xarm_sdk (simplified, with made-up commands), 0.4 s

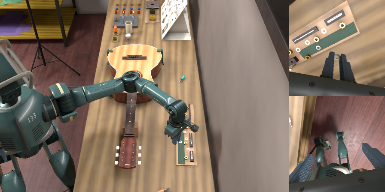R 324 -140 1132, 0 0 -100, 0 -100 0, 110. L 395 603 885, 0 1 -100, 29 -96 -1, 13. Base. Camera 1218 15 2132, -64 34 -69, 48 88 -2
right.set_servo_cartesian([323.9, -139.6, 1131.9, -179.9, 0.0, 0.0])
right.set_gripper_position(850)
left.set_servo_cartesian([394.7, 602.5, 884.8, -179.4, 0.0, 16.6])
left.set_gripper_position(101)
base.move(0.0, 0.0, 0.0)

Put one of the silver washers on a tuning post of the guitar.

right.set_servo_cartesian([323.6, -139.6, 1131.7, -179.9, 0.0, 0.0])
left.set_servo_cartesian([362.9, 518.0, 923.9, -179.2, -0.2, 16.5])
left.set_gripper_position(79)
base.move(-0.1, 0.0, 0.0)
